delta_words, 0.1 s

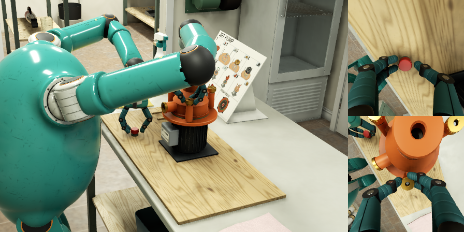R 67 582 1408, 2 98 19, 100 -3 7, 14, tips 0 -16 143, 12 10 144, -12 21 146. L -114 775 1571, -1 100 1, 100 1 -1, 33, tips 0 26 145, 12 -25 146, -12 -25 146. Base. Camera 813, 2 42 91, 100 -4 0

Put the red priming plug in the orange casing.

R right 1 near 6 tipaway 0 close 14t500528485i500487494m500469486 L up 1 near 1 tipaway 0 open 5t500502500i500498500m500498500
